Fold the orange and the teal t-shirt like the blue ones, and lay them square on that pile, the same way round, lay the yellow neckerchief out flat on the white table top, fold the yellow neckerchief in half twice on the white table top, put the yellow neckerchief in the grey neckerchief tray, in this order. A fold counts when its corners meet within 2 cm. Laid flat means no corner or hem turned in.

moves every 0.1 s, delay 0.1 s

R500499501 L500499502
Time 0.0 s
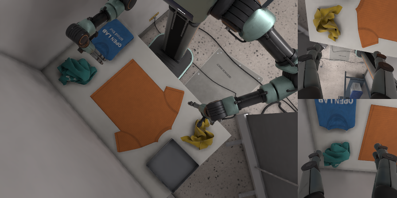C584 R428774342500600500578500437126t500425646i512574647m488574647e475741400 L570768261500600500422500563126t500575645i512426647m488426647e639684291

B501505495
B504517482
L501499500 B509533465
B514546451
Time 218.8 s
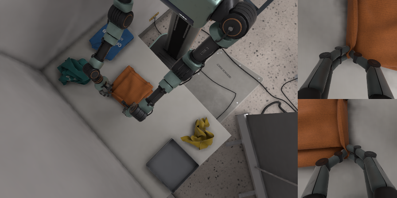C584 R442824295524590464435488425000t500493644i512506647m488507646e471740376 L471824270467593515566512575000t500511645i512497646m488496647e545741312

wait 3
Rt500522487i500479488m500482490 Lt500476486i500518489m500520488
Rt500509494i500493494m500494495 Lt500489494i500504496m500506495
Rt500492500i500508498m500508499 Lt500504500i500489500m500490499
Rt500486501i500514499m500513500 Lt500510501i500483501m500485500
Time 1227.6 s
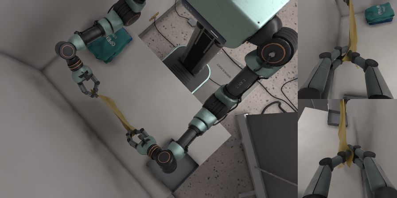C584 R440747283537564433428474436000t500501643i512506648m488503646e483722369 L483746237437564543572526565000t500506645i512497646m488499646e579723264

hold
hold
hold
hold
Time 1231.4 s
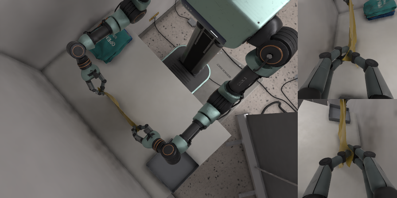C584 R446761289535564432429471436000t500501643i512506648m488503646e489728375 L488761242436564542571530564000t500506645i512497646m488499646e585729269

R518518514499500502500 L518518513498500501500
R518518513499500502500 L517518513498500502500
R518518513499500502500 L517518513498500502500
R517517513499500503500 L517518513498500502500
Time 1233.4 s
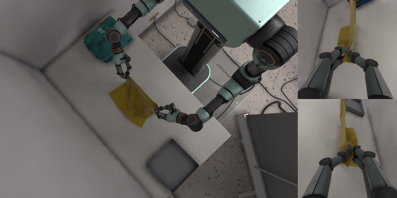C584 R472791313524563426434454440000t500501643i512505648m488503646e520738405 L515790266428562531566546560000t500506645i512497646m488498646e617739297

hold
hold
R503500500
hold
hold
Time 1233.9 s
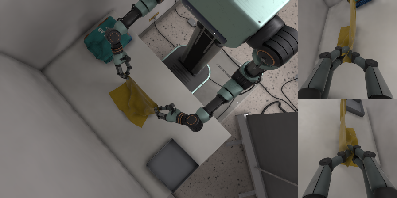C584 R472790313524563426434454440000t500501643i512505648m488503646e520738405 L515790266428563531566546560000t500506645i512497646m488498646e617739297

hold
R509507505499500501500 L508508505499500501500
R515513511499501503500 L514514511498500502500
R519517515498501504500 L518518515497500502500
R519516514498500504500 L518517515497500503500
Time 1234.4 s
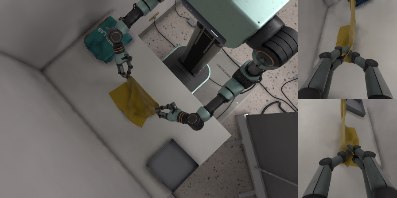C584 R475793315523562425434453441000t500501643i512505648m488503646e522738407 L517793268428562530565547559000t500506645i512497646m488498646e619739300

R518518514498500503500 L518518515497500503500
R517517513498500503500 L517518514497499502500
R518518513498501503500 L517519514497499502500
R518516513498501503500 L517518514497500503500
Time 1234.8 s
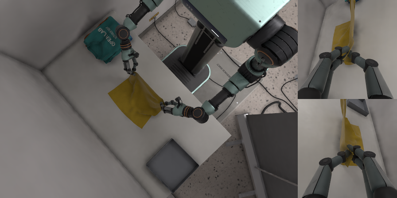C584 R482800321520561423436448443000t500501643i512505648m488503646e529737413 L524800274426561527564552557000t500506645i512497646m488498646e625738306

R518517514498500504500 L518518514497500503500
R518516514498500504500 L518517514497500503500
R519517514498500503500 L518518515497500502500
R518515514498501503500 L517517515497500502500
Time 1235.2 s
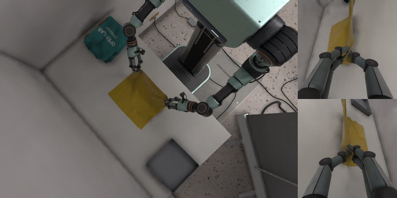C584 R488807327516560421439444445000t500501643i512505648m488503646e535735417 L531806280423559524561556556000t500506645i512497646m488498646e629736311

R518515514498501504500 L517516514497499502500
R519515514498500504500 L518516515497499503500
R519514514498500503500 L518515515497500503500
R519514515499500503500 L519516516498500502500
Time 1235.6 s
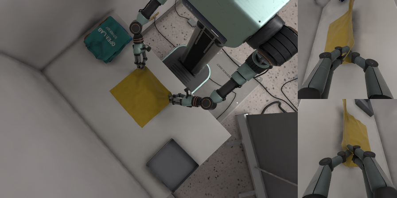C584 R495813333513558419441439447000t500501643i512505648m488503646e540734420 L537812286421558521559561553000t500506645i512498646m488498646e633734316

R519513515499501503500 L519515515498500502500
R519513514498501503500 L519514515498500503500
R519512515498500503500 L519513515497500503500
R519512515498500503500 L519514516497499502500
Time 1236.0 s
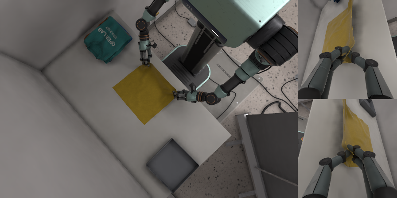C584 R502818339510556418443436449000t500501643i512505648m488503646e544732423 L544818292419556519557564551000t500506645i512498646m488498646e636733319

R518511514498500503500 L518513515498499502500
R516510512498500503500 L516511514498500502500
R514508510499500502500 L514509511498500502500
R511506508 L511508508
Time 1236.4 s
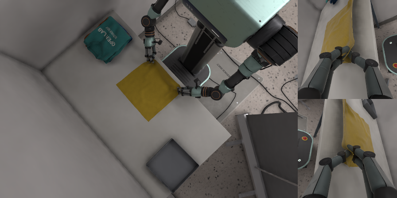C584 R509822346508554416446432451000t500501643i512505648m488503646e547730424 L551822299418554516554568549000t500506645i512498646m488498646e638731322

R508504505500500501500 L508506505
R505503502 L504504503
R503501500500500501500
L501503500500500501500
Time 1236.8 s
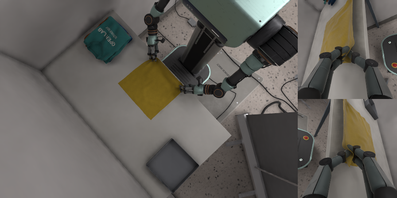C584 R512824348507554416446431451000t500501643i512505648m488503646e549729425 L555824302417554515554569549000t500506645i512498646m488498646e639730323

hold
hold
hold
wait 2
R500501498 L500503499
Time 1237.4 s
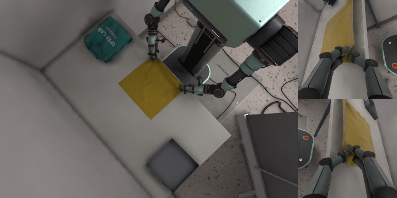C584 R512824348506554416447431452000t500501643i512505648m488503646e549729425 L555824302417553515553569549000t500506645i512498646m488498646e639730323

hold
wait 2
R500501499
L500503499
R499502497500500499500 L499504498500500499500
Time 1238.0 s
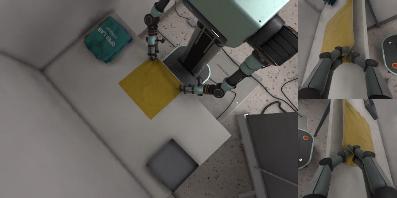C584 R512824348506554416447431452000t500501643i512505648m488503646e549729425 L554824302417553515553569549000t500506645i512498646m488498646e638730323

R497503496 L497504496
R496503495501500499500 L497504495501500499500
R495502495 L497504495
R496501495 L497503495501501499500
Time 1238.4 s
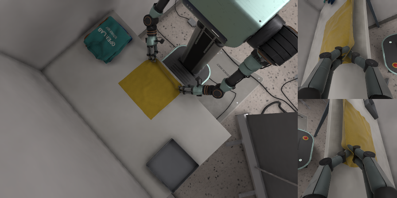C584 R511825347507554416446431451000t500501643i512505648m488503646e547730424 L553825301417554515554569549000t500506645i512498646m488498646e637731322

R497500496501500500500 L497502495
R497500496 L496502495501500499500
R496500495501500499500 L497502496
R496500496 L497502496
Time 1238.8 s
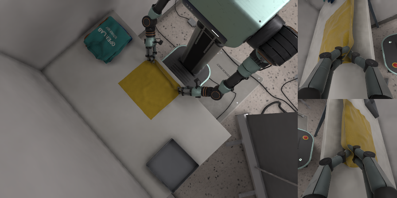C584 R509825346507555417445432451000t500501643i512505648m488503646e546731423 L551825299418555516555567549000t500506645i512498646m488498646e636732321

R497500496 L498502497
hold
L500502499
hold
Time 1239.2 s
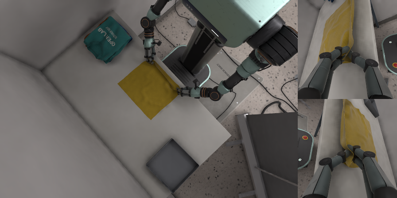C584 R507825345508555417445433450000t500501643i512505648m488503646e545732422 L550825298418555516555567550000t500506645i512498646m488498646e636732321

hold
hold
R500499498 L500501498
R498496496 L499498497501500500500
R495492494501500499500 L496494495502500499500
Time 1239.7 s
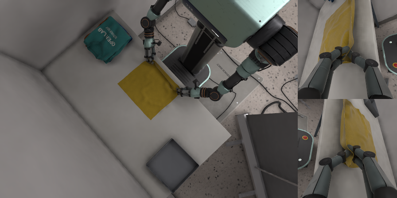C584 R507825344508555417445433450000t500501643i512505648m488503646e545731422 L550825297418555516555567550000t500506645i512498646m488498646e636732320

R493489492502499498500 L493490493502500498500
R490484489502499497500 L490486489502501498500
R488480486502500497500 L488482487503501498500
R485476484502500496500 L484478485504501497500
